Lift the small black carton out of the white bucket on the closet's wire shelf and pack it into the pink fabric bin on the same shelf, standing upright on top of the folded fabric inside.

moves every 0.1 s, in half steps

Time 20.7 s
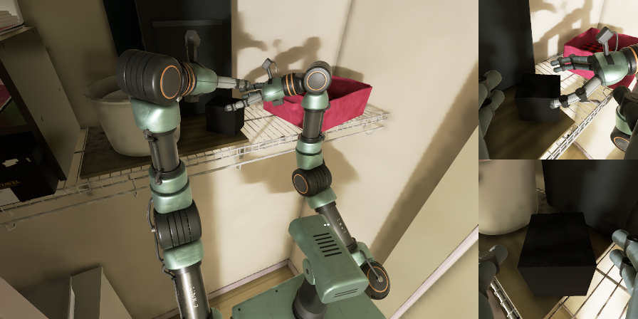C536 R498566420414539533536500593110t500437646i512564648m488564648e560621390 L487542389536528589593500463119t500569645i512433646m488433646e465605334

R456538512497504488500t500502499i500497499m500497499
R473528508498502490500t500505499i500495499m500495499
R482520505497500492500t500504499
R489514504498500495500t500503500i500496500m500496500
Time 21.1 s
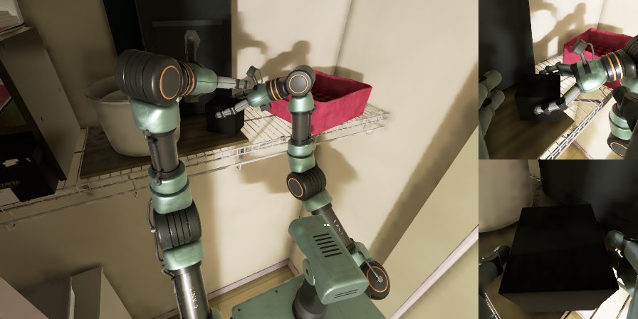C536 R492572422417546533537500593099t500441645i512558647m488558647e555622389 L487542389536528589593500463119t500569645i512433646m488433646e465605334

R496506500499500497500t500502500i500495500m500495500
Rt500502500
Rt500503500
Rt500504500i500495500m500495500
Ri500495500m500495500 L502498496
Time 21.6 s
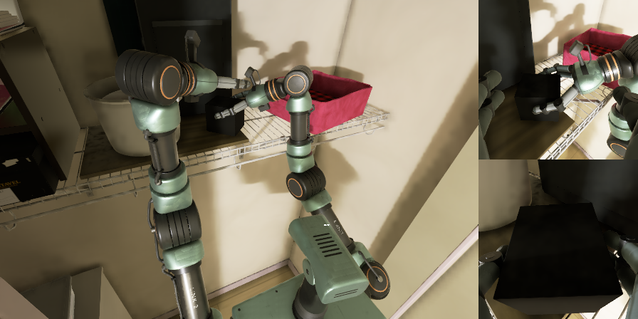C536 R491573422418547533537500593093t500444645i512554647m488554647e555622389 L487542389536528589593500463119t500569645i512433646m488433646e465605334

R503498497t500504500i500495500m500495500
Rt500503500i500495500m500495500
Rt500504500i500495500m500495500
Ri500499500m500499500
